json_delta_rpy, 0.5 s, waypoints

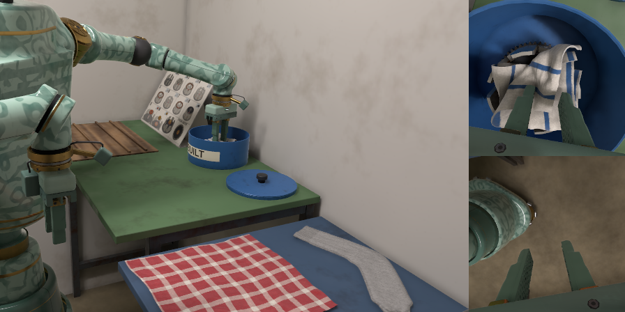R 301 -240 137, 0 0 -100, 71 -71 0, 36. L 411 597 83, 0 0 -100, -51 -86 0, 30. Base. Camera 711 -893 537, -15 93 -32, 98 18 7

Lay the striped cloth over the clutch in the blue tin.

{"right": {"position": {"x": 0.1, "y": -0.3, "z": -0.1}}, "left": {"position": {"x": 5.5, "y": 8.8, "z": -0.7}, "grip": 0.08}}
